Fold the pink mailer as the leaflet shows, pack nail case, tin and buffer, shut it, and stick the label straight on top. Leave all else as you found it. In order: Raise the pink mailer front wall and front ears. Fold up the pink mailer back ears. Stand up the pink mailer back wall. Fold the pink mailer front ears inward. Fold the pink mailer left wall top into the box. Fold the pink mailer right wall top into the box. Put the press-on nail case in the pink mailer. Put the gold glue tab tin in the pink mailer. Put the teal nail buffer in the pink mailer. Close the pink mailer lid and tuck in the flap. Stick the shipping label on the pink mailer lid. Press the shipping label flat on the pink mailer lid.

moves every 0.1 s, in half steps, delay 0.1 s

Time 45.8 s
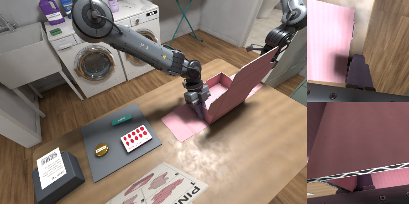C550 R544637341528585455585500553006e457536354 L624640399500600500585500553000e627529462

R500516500 L476500503
L482500499
L492494498
L492484498
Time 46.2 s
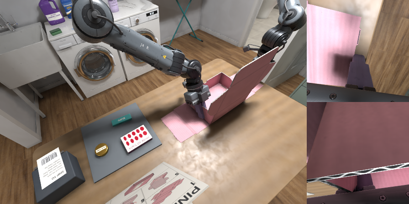C550 R544637341528585455585500553006e457536354 L621640400501600500584499554000e627529463

L490470494
L490464494
L498488498
L508518504
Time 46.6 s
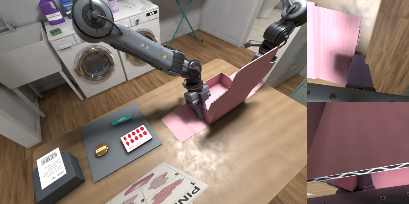C550 R544637341528585455585500553006e457536354 L620634400501600500584499554000e628528465

L506528506
L502524502
L494512496498500504500
L492498494496500508500
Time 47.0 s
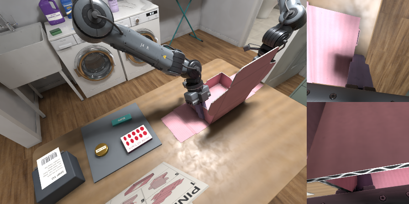C550 R544637341528585455585500553006e457536354 L621640400500600500584500554000e627529464

L490486494489500516500
L488478494483500523500
L484474491481500529500
L480472487479500531500
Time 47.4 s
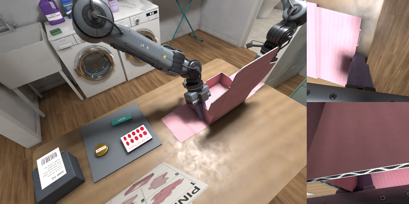C550 R544637341528585455585500553006e457536354 L620636400487599491583516554000e628528468

L475470483479500533500
L469472481479500531500
L463476477483500525500
L457482472485500521500
